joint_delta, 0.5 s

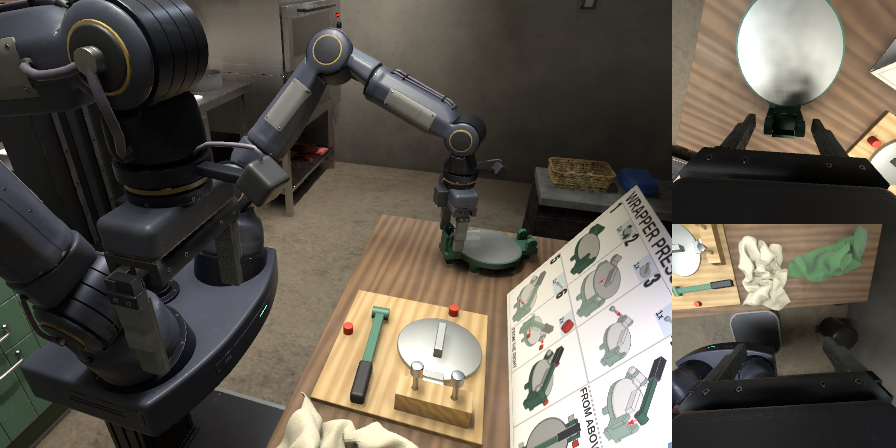R joints 2 -8 7 92 -19 97 3, 326 -300 297, 0 0 -100, 0 -100 0, 110. L joints 15 33 14 82 -30 67 32, 524 297 68, 0 0 -100, 40 -92 0, 80. Torso joints 454. Base. Camera 544 -548 562, -28 82 -50, 95 31 -1

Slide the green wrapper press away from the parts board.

L500501500500500500498436
